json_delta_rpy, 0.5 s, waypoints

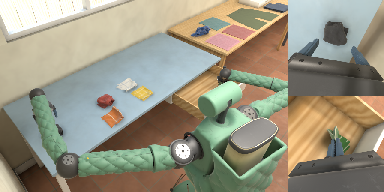R 592 -687 764, 33 -50 -80, -53 -80 28, 4. L 756 761 941, 0 0 -100, -20 98 0, 105. Base. Camera -439 757 2031, 64 -39 -66, -52 -85 -1

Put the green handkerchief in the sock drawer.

{"right": {"position": {"x": 27.2, "y": 40.1, "z": -43.8}, "rotation": {"roll": -5.5, "pitch": 14.1, "yaw": 8.9}, "grip": 0.05}, "left": {"position": {"x": -0.1, "y": 0.2, "z": -0.1}}}
